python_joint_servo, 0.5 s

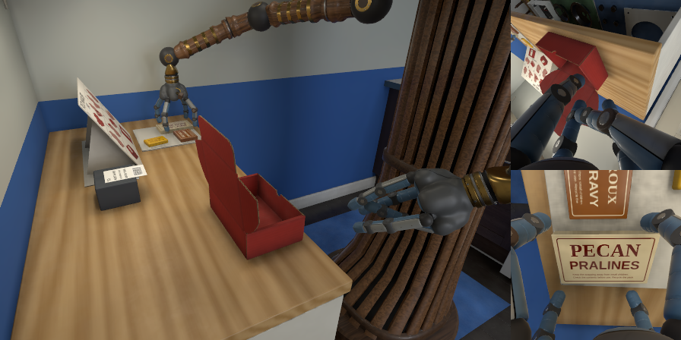R joints 70 86 -115 54 102 -67 26, 631 -796 903, -1 0 -100, 74 -68 -1, 161, tips 0 -90 179, 90 0 179, 0 90 179, -90 0 179. L joints 91 91 -132 136 53 -6 4, 492 246 994, 50 -65 -57, -35 46 -82, 0, tips 0 -29 159, 32 -5 189, -1 -37 190, -32 -3 189. Torso joints 417. Base. Camera 950 608 1382, -41 -79 -46, -89 46 1
right.servo_j([1.221, 1.494, -2.014, 0.949, 1.779, -1.167, 0.446])
right.gripper.move(0.161)
right.move_thumb(0.000, -0.090, 0.179)
right.move_index(0.090, 0.000, 0.179)
right.move_middle(0.000, 0.090, 0.179)
right.move_ring(-0.090, 0.000, 0.179)
left.servo_j([1.597, 1.583, -2.310, 2.373, 0.923, -0.108, 0.070])
left.gripper.move(0.000)
left.move_thumb(0.000, -0.029, 0.159)
left.move_index(0.032, -0.005, 0.189)
left.move_middle(-0.001, -0.037, 0.190)
left.move_ring(-0.032, -0.003, 0.189)
torso.move(0.417)
base.move(0.000, 0.000, 0.000)

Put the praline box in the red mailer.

right.servo_j([1.216, 1.470, -2.014, 0.933, 1.761, -1.151, 0.444])
right.gripper.move(0.156)
right.move_thumb(0.000, -0.086, 0.179)
right.move_index(0.087, 0.000, 0.179)
right.move_middle(0.000, 0.087, 0.179)
right.move_ring(-0.087, 0.000, 0.179)
left.servo_j([1.597, 1.584, -2.311, 2.373, 0.923, -0.106, 0.069])
left.move_thumb(0.000, -0.030, 0.158)
left.move_middle(-0.001, -0.034, 0.190)
left.move_ring(-0.032, -0.003, 0.190)
